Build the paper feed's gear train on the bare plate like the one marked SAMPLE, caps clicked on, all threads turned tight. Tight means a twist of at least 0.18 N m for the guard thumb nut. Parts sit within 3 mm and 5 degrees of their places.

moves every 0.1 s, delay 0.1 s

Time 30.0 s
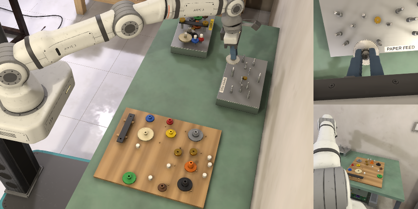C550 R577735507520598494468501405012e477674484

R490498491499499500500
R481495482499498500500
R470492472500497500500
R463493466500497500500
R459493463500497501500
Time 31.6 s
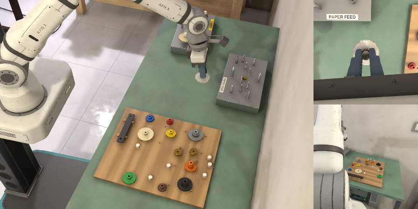C550 R544730477521598495478500402012e453625467

B499500479
R499500499 B498500465
B498499451
R500500498 B497499438
B497498427
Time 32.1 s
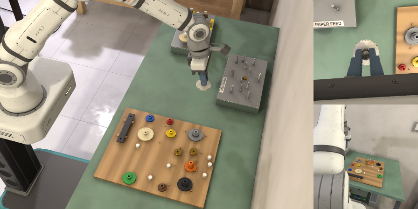C550 R544730465520598494471500404012e452625462

R500500499 B496497416
R500500499 B496496405
R500500499500501500500 B495495396
R500500499 B495493388
R500500498 B495492382
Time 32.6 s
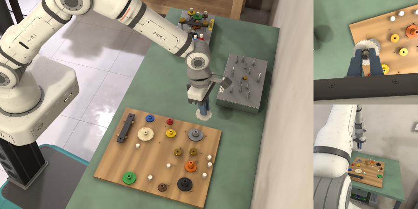C550 R541730433519598490453500412012e451625447

B495490378
B496487375
B496485375
B497483377
B498481383
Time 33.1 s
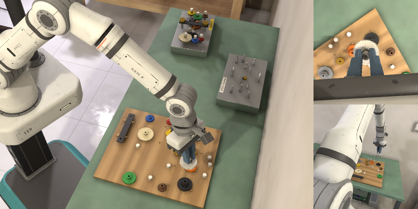C550 R523730383514598485427500431012e443625427

B501477391
B500477401
B499476409
R500499502 B500472427
B500471438
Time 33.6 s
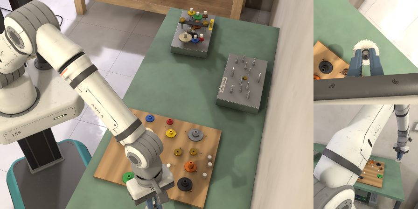C550 R498730346510598481412500453012e431625409

R501500502 B500469447
B499468462
R501500501 B499467477
B495466485
R500499500500499500500 B486466491
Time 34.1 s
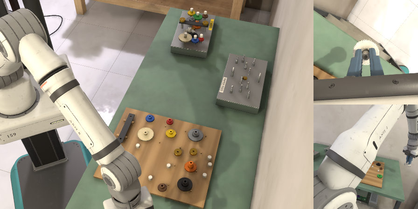C550 R486730333508598480407500463012e426625403

B474467488
B463468483
R499498502 B455469482
B448470481
B442471481
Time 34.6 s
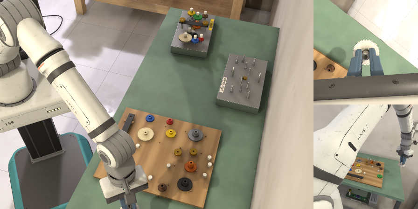C550 R482730351508598481408500460012e421625416

B440472481
B440473481
B443473481
B449474481
B457474481
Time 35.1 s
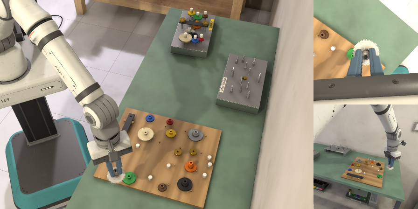C550 R470730378508598481408500460012e410625443

B467475481
B478475481
B489475482
B496475487
B499475500
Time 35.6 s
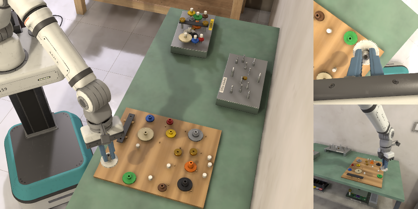C550 R465729387508598480408500461012e404625456

R501500501 B499475518
B499475537
R501499502 B499475555
R502501501 B499476571
B499477582
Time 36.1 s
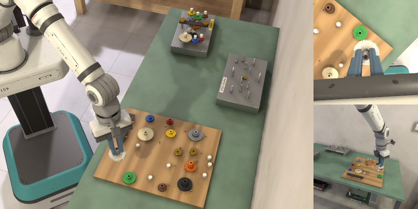C550 R473730396509598481411500455012e406625459

R501499501 B500479592
B502481601
R500500501 B502482609
R500500501 B503484618
B503486621
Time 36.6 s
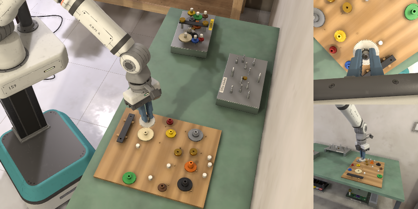C550 R496730430514598484424500435012e416625474

R500499501 B504489618
B505492616
B506493614
B506495609
B506498603
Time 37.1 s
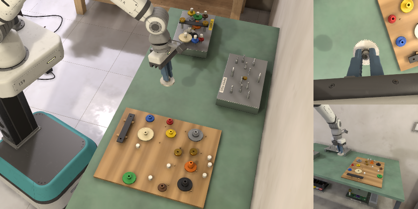C550 R512729476518598488446500416012e423625496

R501501500 B506499597
B505500587
B503503572
R500500499 B501504555
R500500498 B500505538
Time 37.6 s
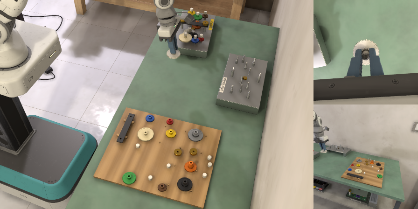C550 R518730509520598492464500407012e426625512

hold
R500500499
R500500498
hold
hold
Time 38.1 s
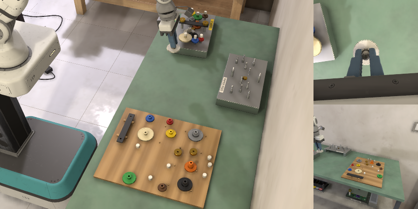C550 R518730518520598494470500405012e427625516

hold
hold
B501500500
B505500500
B511500500
B519500500
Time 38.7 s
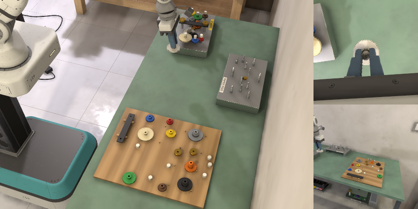C550 R519729518520598493470500405012e427625516

B527500498
B535500495
B540500494
B543499494
B546499494
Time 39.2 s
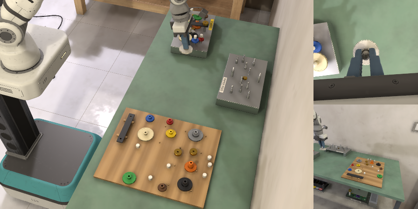C550 R533730515520598494471500404012e441625512

B548499494
B548499494
B546499494
B542498494
B538498494
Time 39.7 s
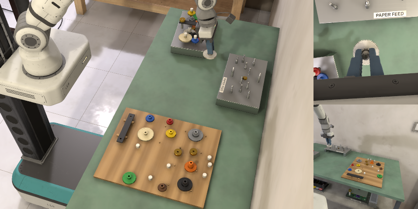C550 R556730508520598494471500404012e464625505

B532498495
B525498496
B518498496
B510498497
hold
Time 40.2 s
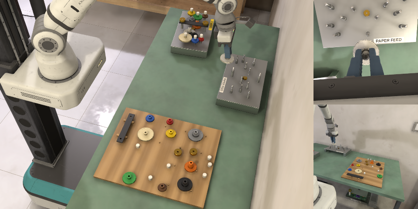C550 R571730502520598494470500405012e479625500

hold
hold
hold
R510504500 B500500500
R522507500
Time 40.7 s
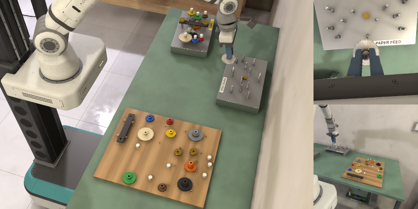C550 R571730502520598494470500405012e480625499

R539509499500501500500
R548508498
R545506499
R536506499
R520505500
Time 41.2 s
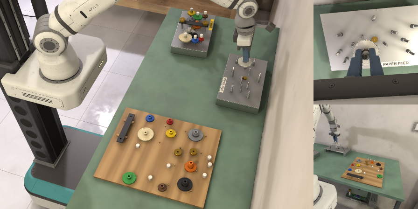C550 R588733501519598493469500405012e492641499

R507503500
R500501500
hold
hold
hold
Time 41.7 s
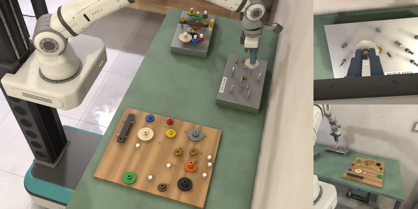C550 R595735501520598493469500405012e496646499

hold
hold
R500503501
R499507501501501499500
R499510500
R499510499500500500500
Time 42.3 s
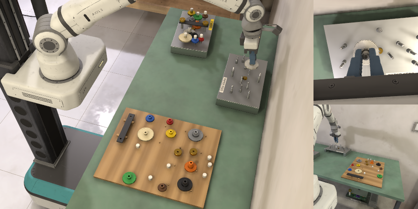C550 R595737501521598494468501405012e496647500

R500508500
R500507501
R500506500
R500506500
hold
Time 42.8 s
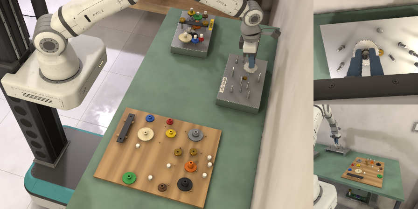C550 R595741501520598494469500405012e497648500

hold
hold
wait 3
R500506500
R500512500
R500515500
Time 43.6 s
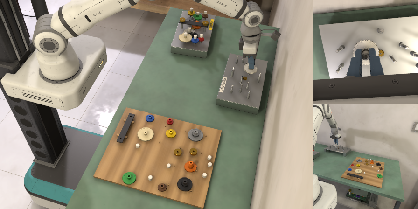C550 R595743501520598494469500405012e497649500

R499513500
R499509500
R500506500
hold
hold
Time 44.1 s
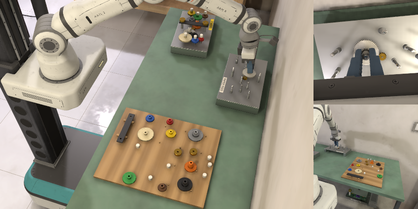C550 R595749501520598494469500405012e499652500

R500501500500500500510
hold
hold
hold
hold
R499499500
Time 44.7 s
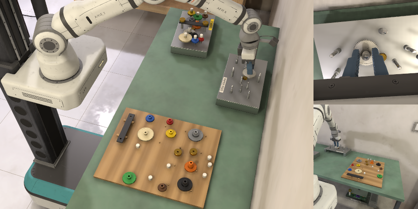C550 R595749501520598494469500405022e499652500

hold
hold
hold
R500487500
R499475500500500500478
R493466498501500503500
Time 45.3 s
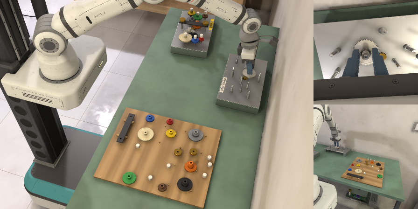C550 R595748501520598494469500405022e499651500

R485470496502500506500
R478482493503500509500
R473496492504500512500
R475503492504500511500
R481503494503500509500
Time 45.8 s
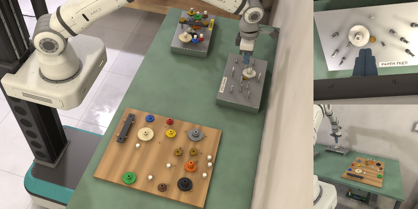C550 R586736499509600498469500405000e495644497

R488501497
hold
hold
hold
R500509500500501501500
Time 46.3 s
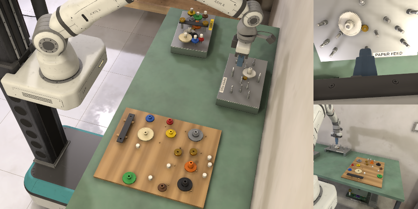C550 R581737497501600500469501405000e494644496

R500518499
R500527499
R500529500
R499526500
R500520500
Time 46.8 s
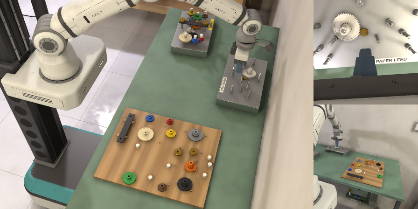C550 R581747497500600500468500405000e497648495

R500510500
hold
hold
hold
R495500501
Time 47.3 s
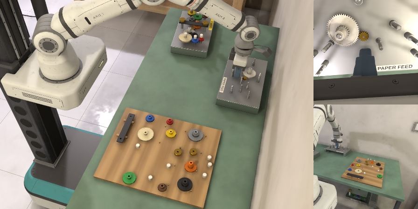C550 R581752497500600500468500405000e498651496

R489500503
R486499505
R482500506
R478500508
R476501509
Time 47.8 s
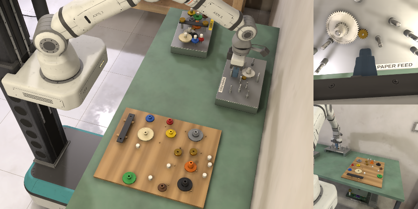C550 R579752497502600500468501405000e496647496

R476501509
R478501508
R481502507
hold
R489502504
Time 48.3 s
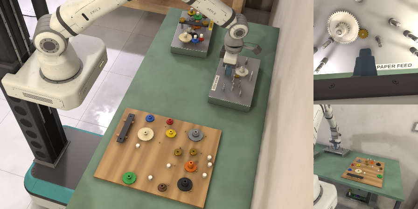C550 R573752500502600500468501405000e493642497

hold
hold
hold
R500502500
R505502498
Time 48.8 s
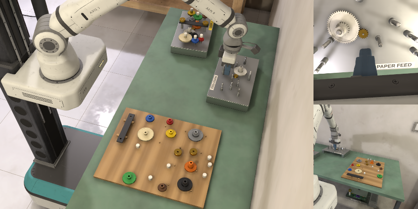C550 R571751500501600500468501405000e493641497

R506502498
hold
hold
R500499500
R500498500
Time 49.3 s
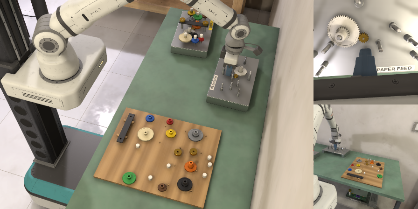C550 R573752500500600500468500405000e494644497

R500488500
R500476499
R499461496
R495456490500500500522
R489468475
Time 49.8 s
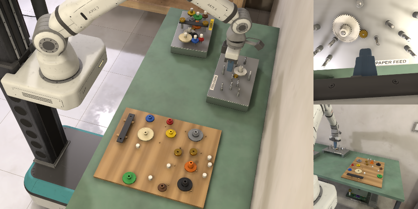C550 R573743499500600500468500405000e492640496

R482487459
R479500449
R478503448
R477504449
R478504448
